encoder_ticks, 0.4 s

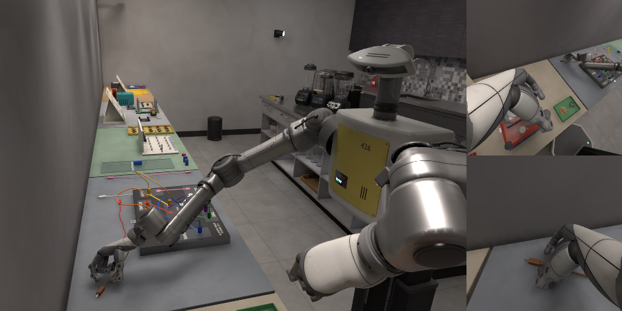R joints 48 37 -69 63 18 -25 115, 829 -210 23, 29 54 -79, 88 -47 0, 18, tips 16 26 122, 17 75 124, 7 47 80, -11 44 71. L joints 90 108 -83 117 139 -61 20, 464 372 403, -42 -54 -73, -90 29 31, 14, tips 16 -29 122, 18 -72 124, 7 -47 80, -11 -43 71. Torso joints 846. Base. Camera 775 772 759, -32 -89 -32, -95 32 4
2591,2470,1259,2763,2248,1764,3357,18,16,26,122,17,75,124,7,47,80,-11,44,71,3067,3279,1103,3385,3628,1356,2273,14,16,-29,122,18,-72,124,7,-47,80,-11,-43,71,846,0,0,2048

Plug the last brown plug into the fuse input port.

2590,2465,1261,2754,2245,1767,3357,19,16,26,122,18,75,124,7,47,79,-11,43,71,3067,3278,1103,3384,3628,1356,2273,14,16,-29,122,17,-72,124,7,-47,80,-11,-43,71,846,0,0,2048
